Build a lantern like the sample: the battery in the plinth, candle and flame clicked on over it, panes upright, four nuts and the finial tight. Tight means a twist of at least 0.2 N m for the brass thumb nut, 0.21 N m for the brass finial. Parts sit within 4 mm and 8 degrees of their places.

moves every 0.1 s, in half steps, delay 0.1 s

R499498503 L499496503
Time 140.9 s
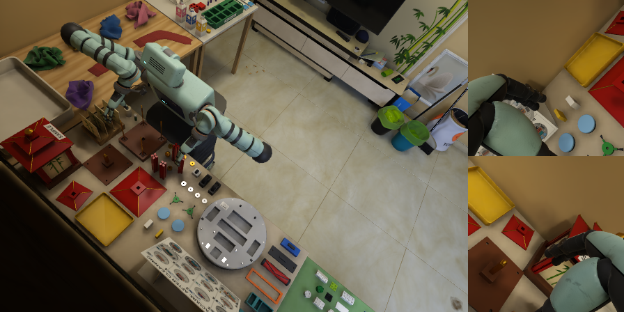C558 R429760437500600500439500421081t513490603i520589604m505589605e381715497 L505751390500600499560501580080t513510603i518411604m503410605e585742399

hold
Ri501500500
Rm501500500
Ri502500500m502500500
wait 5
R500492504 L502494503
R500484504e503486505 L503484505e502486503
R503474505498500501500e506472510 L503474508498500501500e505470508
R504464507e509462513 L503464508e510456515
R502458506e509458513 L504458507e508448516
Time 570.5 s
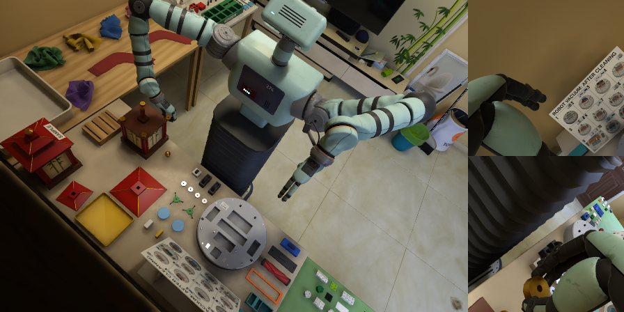C558 R481770451500600499595500468018t512522604i520552605m506553605e453661487 L580671330500600499561501579080t513510603i518411604m503410605e663623378

R476504525503438501500e495516489
R477514524503438501500e494524483
R481524519501440502500e493534481
R489530512501442502500e493540481
R494522506501460502500e495530484
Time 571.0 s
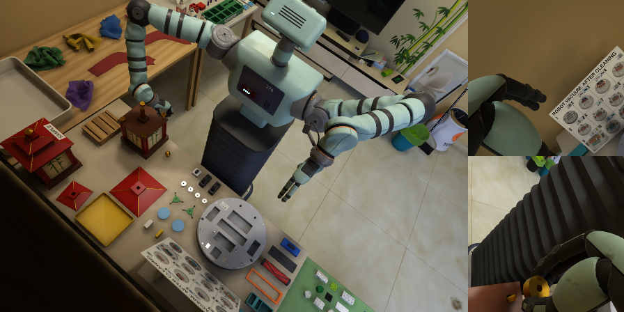C558 R476775456500600499598500520018t512522604i520552605m506553605e452667485 L580671330500600499561501579080t513510603i518411604m503410605e663623378

Re498510494
hold
hold
hold
hold
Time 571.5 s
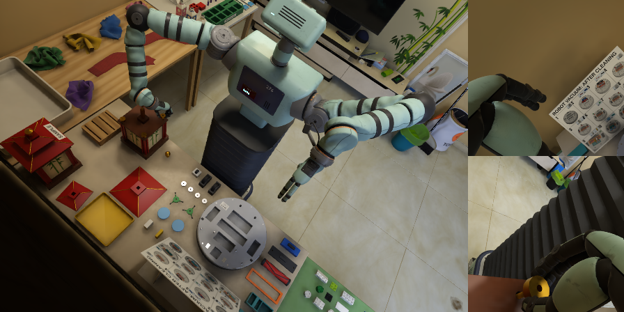C558 R475777456499600500595501532018t512522604i520552605m506553605e451671483 L580671330500600499561501579080t513510603i518411604m503410605e663623378

hold
R504496502
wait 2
R503498501
R501502502
R500504500
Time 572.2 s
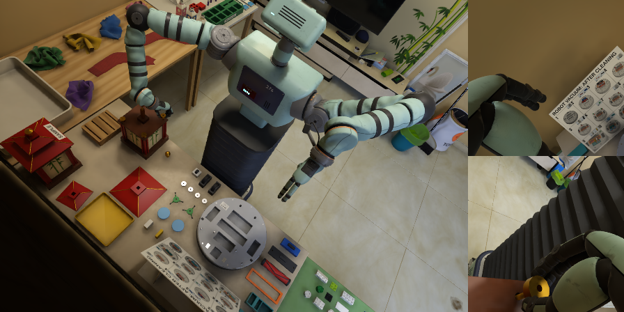C558 R475777456499600500595501531018t512522604i520552605m506553605e451671483 L580671330500600499561501579080t513510603i518411604m503410605e663623378

R500506500e499514503
R501508502e499514503
R501508502e499514503
R501508502
R501508502
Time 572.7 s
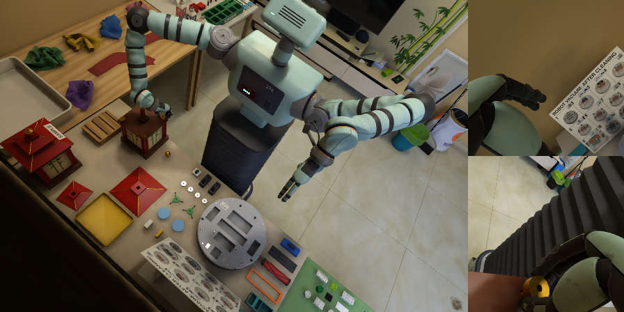C558 R475780456499600500595501532018t512522604i520552605m506553605e451674483 L580671330500600499561501579080t513510603i518411604m503410605e663623378

R503508501
R503504501
hold
hold
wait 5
R503498501500542500500
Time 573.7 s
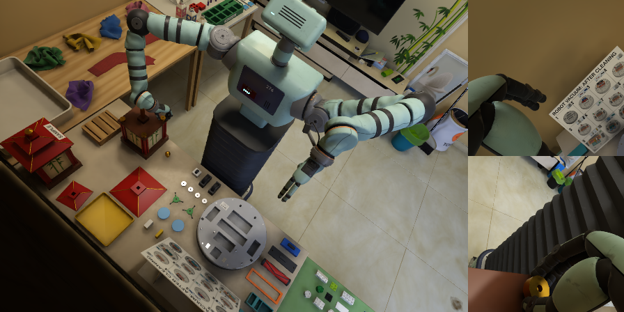C558 R475782456499600500595501531018t513522604i520552605m506553605e451675482 L580671330500600499561501579080t513510603i518411604m503410605e663623378

R502498499500584500500
R502498499498598501500
R502498499498600501500
R502498499497598499500
R502498499497598499500
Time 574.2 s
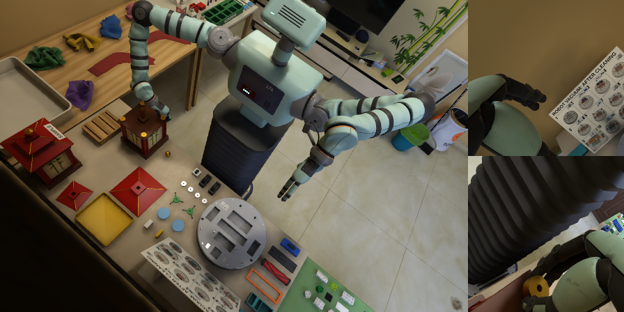C558 R475782456499600501589501454018t513522605i521552605m506552605e455675502 L580671330500600499561501579080t513510603i518411604m503410605e663623378

R501498497499598498500
R500498496499594498500
R501498497498578501500
R502498499501564502500t502516496i499495499m499495499
R502498499500556500500
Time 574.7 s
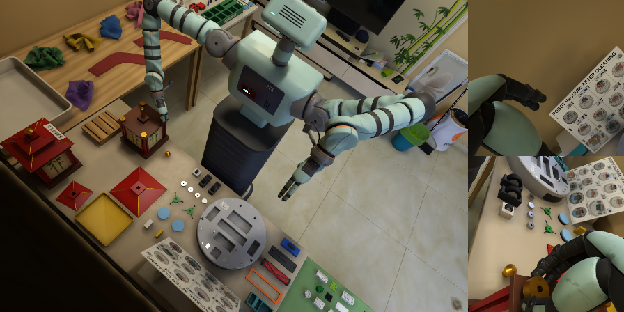C558 R475782456500600501525501403017t512522605i520551605m506552605e463678519 L580671330500600499561501579080t513510603i518411604m503410605e663623378

R501498497498562501500
R499500498498580501500
R499500498498594501500
R499498498498598501500
R499498498498600501500
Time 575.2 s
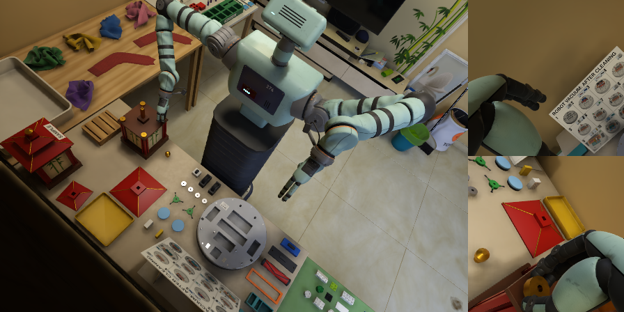C558 R475782456501600501453501412017t513522605i521552606m505553606e474692532 L580671330500600499561501579080t513510603i518411604m503410605e663623378

R499500498501600502500
R500500500501584502500
R500498500501544502500
R499498498501512502500t501514496i498493498m500493497
hold
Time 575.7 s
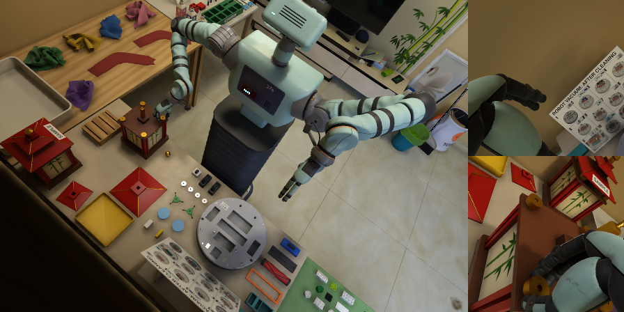C558 R475782456501600500408501461017t514523605i521552606m505553606e486712535 L580671330500600499561501579080t513510603i518411604m503410605e663623378

hold
R500500500500496500500t500509498i499496499m500496499
R500498500500494500500t500502500i500499500m500499500
R500498500500494500500t500499500i500501500m500501500
R500498500498486501500t500499500i500502500m500502500
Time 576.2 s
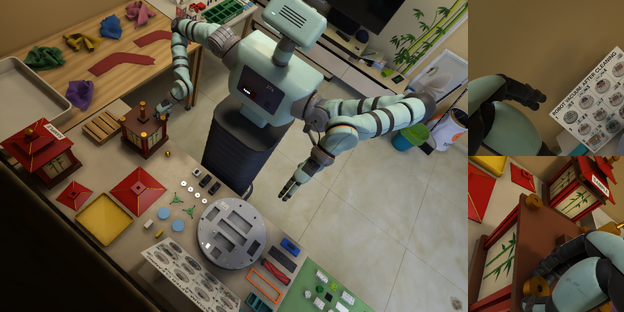C558 R474782456500600500409500458019t513521605i520552606m505553606e485711535 L580671330500600499561501579080t513510603i518411604m503410605e663623378

R500498500498454501500t500499500i500502500m500503500
R500498500500420500500t500498500i500503500m500503500e440400488
R500496500500404500500t499493499i500509499m500508499
R500496500500400500500
R500496500500400500500t499498500
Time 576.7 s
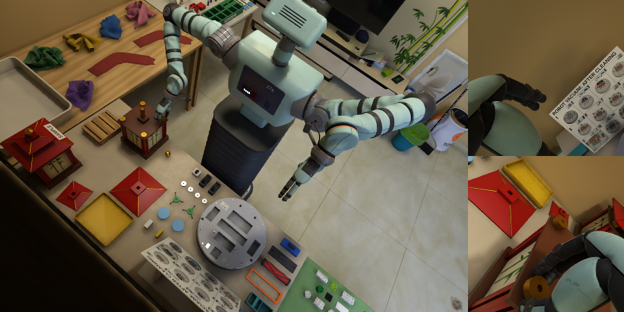C558 R475782456499600500451500413031t513516605i520559606m505560605e473689532 L580671330500600499561501579080t513510603i518411604m503410605e663623378

R502496499501404497500t500501500i500502500m500501500
R502496499501422497500t500502500
R499494498499438498500
R499494498499446498500t500501500
R500496500499440498500e466470439
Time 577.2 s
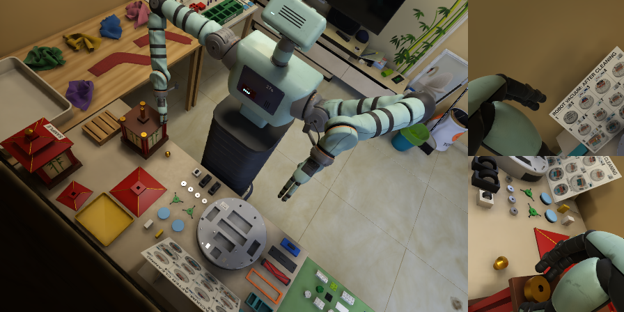C558 R475782456499600500524500403034t513516604i520563605m505562605e462677517 L580671330500600499561501579080t513510603i518411604m503410605e663623378

R501496502500422500500
R502498503503408501500
R499498503503402501500
R498498501503400501500
R500498500503400501500
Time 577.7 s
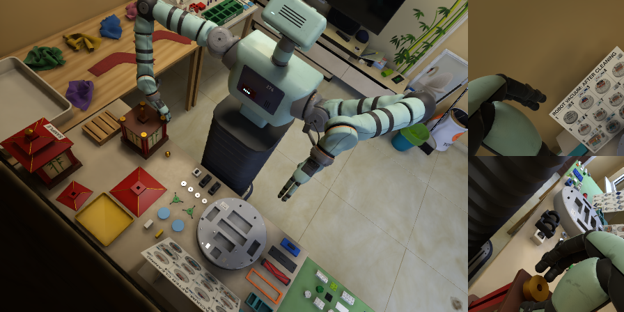C558 R475782456500600498586500450033t513516604i520563605m505562605e454675499 L580671330500600499561501579080t513510603i518411604m503410605e663623378

R502496499503402501500
R502496499503402501500
R500496500503416501500
R502496499503454501500
hold
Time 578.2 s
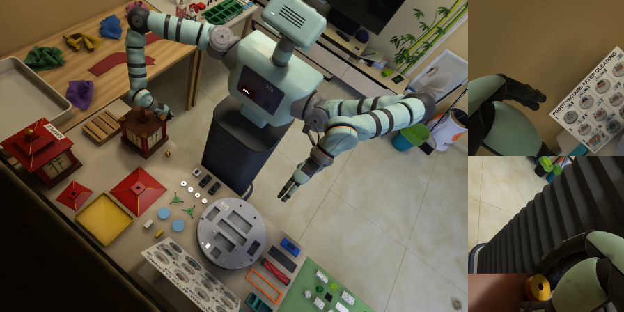C558 R475782456500600500595500530033t513516604i520563605m505562605e451675483 L580671330500600499561501579080t513510603i518411604m503410605e663623378

hold
hold
Rt500504500i500496500m500496500
Rt500505500i500495500m500495500
Ri500495500
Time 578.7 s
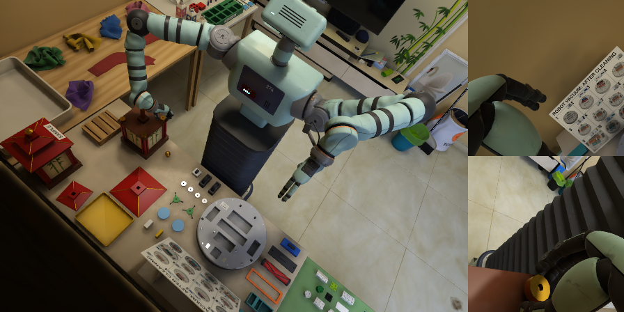C558 R475782456500600500595500532032t513517604i520562605m505561605e451675482 L580671330500600499561501579080t513510603i518411604m503410605e663623378

Rt500504500i500495500m500495500
Rt500504500i500495500m500495500
R503498501t500504500i500495500m500498500
Rt500499500i500499500
Rt500504499i499498499m500497499
